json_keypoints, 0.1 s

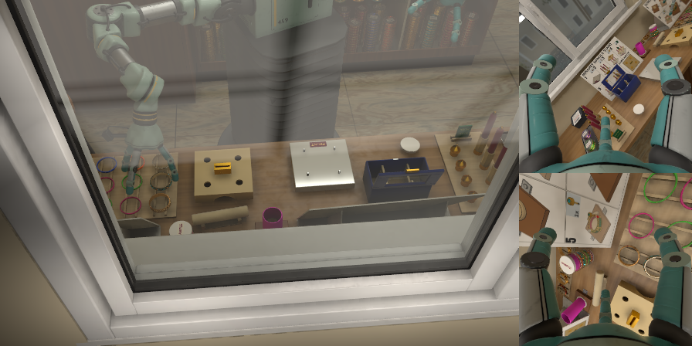R 466 -619 156, 39 -31 -87, -68 54 -50, 142, tips 0 -82 147, 71 41 147, -71 41 147. L 434 274 350, 60 -79 -7, -79 -59 -15, 142, tips 0 82 147, 71 -41 147, -71 -41 147. Base. Camera 1416 -694 1294, -57 24 -78, 41 91 -2
{"right": {"points": [418.4, -581.8, 260.3, 520.4, -662.7, 196.9, 410.9, -575.0, 115.8], "thumb": [0.0, -81.9, 146.7], "index": [70.8, 40.8, 146.7], "middle": [-70.7, 40.8, 146.7]}, "left": {"points": [361.9, 369.0, 358.7, 370.1, 226.0, 337.7, 498.7, 321.6, 362.5], "thumb": [0.0, 82.0, 146.6], "index": [71.1, -41.1, 146.5], "middle": [-71.1, -41.0, 146.5]}, "base": [0.0, 0.0, 0.000]}

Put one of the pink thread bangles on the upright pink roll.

{"right": {"points": [416.6, -586.0, 258.4, 520.4, -664.6, 195.0, 408.9, -579.3, 114.0], "thumb": [0.0, -78.3, 146.7], "index": [67.7, 38.8, 146.7], "middle": [-67.7, 38.8, 146.7]}, "left": {"points": [362.0, 369.0, 358.6, 370.3, 225.9, 337.5, 498.8, 321.6, 362.5]}, "base": [-0.1, 0.1, 0.000]}
